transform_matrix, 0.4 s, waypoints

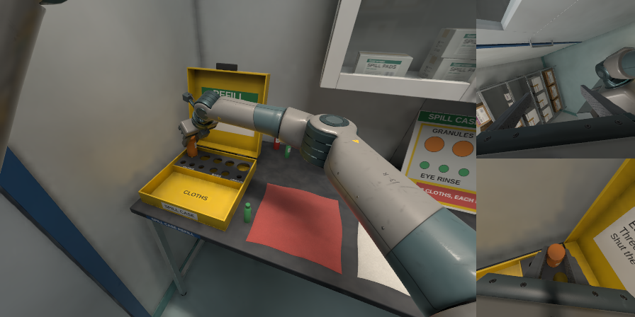R 825 169 100, 50 41 -77, 63 -78 0, 41. L 48 292 666, -63 24 -73, 63 -39 -67, 128. Base. Head -2 36. Camera 143 -2 508, 81 -3 -59, -4 -100 0
right matrix: 0.592 0.632 0.500 0.825 0.485 -0.775 0.405 0.169 0.643 0.002 -0.766 0.100; gripper: 0.041
left matrix: 0.450 0.629 -0.633 0.048 0.888 -0.391 0.243 0.292 -0.095 -0.672 -0.735 0.666; gripper: 0.128
base: 0.000 0.000 0.000
head: -0.036 0.629

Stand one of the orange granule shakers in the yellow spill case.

right matrix: 0.592 0.632 0.500 0.825 0.485 -0.775 0.405 0.169 0.644 0.002 -0.765 0.090; gripper: 0.038
